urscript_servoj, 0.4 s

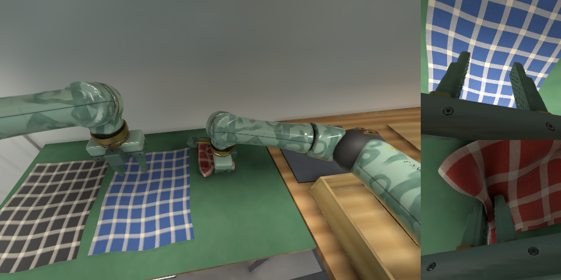R joints 77 29 -80 102 96 -109 21, 500 -102 16, 15 -1 -99, 99 -8 15, 11. L joints 105 38 -98 110 123 -101 102, 470 150 112, 0 1 -100, -1 -100 -1, 51. Torso joints 257. Base. Head -10 46. Camera 179 -14 493, 68 -12 -72, -17 -98 0
servoj([1.3427, 0.4974, -1.4027, 1.7860, 1.6754, -1.9073, 0.3730]) # right
rq_move(230) # right
servoj([1.8409, 0.6625, -1.7141, 1.9179, 2.1385, -1.7643, 1.7825]) # left
rq_move(137) # left
set_torso([0.257])
set_base([0.000, 0.000, 0.0000])
set_head([-0.1758, 0.8019])

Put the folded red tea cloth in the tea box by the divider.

servoj([1.3348, 0.4922, -1.3953, 1.7569, 1.6526, -1.8925, 0.3414]) # right
rq_move(245) # right
servoj([1.8407, 0.6590, -1.7140, 1.9123, 2.1402, -1.7653, 1.7808]) # left
set_base([0.000, 0.000, -0.0002])
